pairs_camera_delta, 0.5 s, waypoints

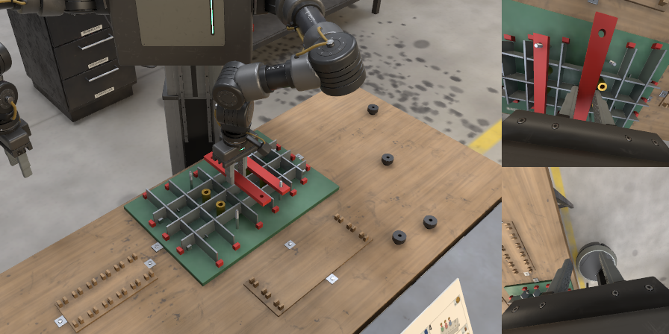R -552 -3 1357, 0 73 68, -72 -47 51, 50. L -37 22 1442, -1 73 68, -74 45 -49, 28. Base. Camera 1124, 1 -74 -68

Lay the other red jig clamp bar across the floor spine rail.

R: position x=+0 y=-1 z=+1 rotation rx=-0.1 ry=+0.4 rz=+0.3 | L: position x=-60 y=+17 z=+11 rotation rx=-0.3 ry=-0.5 rz=-0.2 grip=-28 | base forward=+0 left=+0 turn_left=+0.0
